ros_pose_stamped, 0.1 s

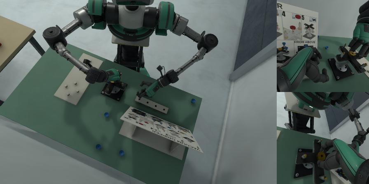R 425 -80 151, 0 -1 -100, -67 74 -1, 31, tips 15 24 125, 24 70 125, 6 70 126, -10 40 66, -21 39 59. L 460 82 125, -25 -73 -64, -95 32 0, 24, tips 16 -20 107, 17 -74 107, 7 -44 74, -9 -40 66, -21 -39 59. Base. Camera 839 39 1004, -38 5 -92, -6 100 8
right_pose: {position: {x: 0.4252, y: -0.0804, z: 0.1512}, orientation: {x: -0.357, y: 0.934, z: -0.003, w: 0.000}}
right_gripper: {position: 0.0314}
right_thumb: {thumb_x: 0.0153, thumb_y: 0.0237, thumb_z: 0.1246}
right_index: {index_x: 0.0242, index_y: 0.0701, index_z: 0.1253}
right_middle: {middle_x: 0.0065, middle_y: 0.0702, middle_z: 0.1256}
right_ring: {ring_x: -0.0098, ring_y: 0.0404, ring_z: 0.0657}
right_little: {little_x: -0.0212, little_y: 0.0387, little_z: 0.0593}
left_pose: {position: {x: 0.4602, y: 0.0821, z: 0.1252}, orientation: {x: 0.529, y: -0.736, z: 0.247, w: 0.344}}
left_gripper: {position: 0.0240}
left_thumb: {thumb_x: 0.0161, thumb_y: -0.0198, thumb_z: 0.1066}
left_index: {index_x: 0.0166, index_y: -0.0738, index_z: 0.1072}
left_middle: {middle_x: 0.0065, middle_y: -0.0438, middle_z: 0.0739}
left_ring: {ring_x: -0.0095, ring_y: -0.0400, ring_z: 0.0661}
left_little: {little_x: -0.0210, little_y: -0.0392, little_z: 0.0594}
base: {forward: 0.0000, left: 0.0000, turn_left: 0.000}

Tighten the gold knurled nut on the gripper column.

right_pose: {position: {x: 0.4247, y: -0.0804, z: 0.1521}, orientation: {x: -0.378, y: 0.926, z: -0.001, w: 0.000}}
right_gripper: {position: 0.0286}
right_thumb: {thumb_x: 0.0151, thumb_y: 0.0274, thumb_z: 0.1244}
right_index: {index_x: 0.0232, index_y: 0.0691, index_z: 0.1253}
right_middle: {middle_x: 0.0065, middle_y: 0.0692, middle_z: 0.1246}
right_ring: {ring_x: -0.0101, ring_y: 0.0400, ring_z: 0.0660}
right_little: {little_x: -0.0209, little_y: 0.0387, little_z: 0.0593}
left_pose: {position: {x: 0.4594, y: 0.0813, z: 0.1254}, orientation: {x: 0.528, y: -0.736, z: 0.247, w: 0.344}}
left_thumb: {thumb_x: 0.0168, thumb_y: -0.0190, thumb_z: 0.1063}
left_middle: {middle_x: 0.0065, middle_y: -0.0439, middle_z: 0.0737}
left_ring: {ring_x: -0.0095, ring_y: -0.0403, ring_z: 0.0652}
left_little: {little_x: -0.0208, little_y: -0.0392, little_z: 0.0595}
base: {forward: 0.0000, left: -0.0001, turn_left: 0.000}
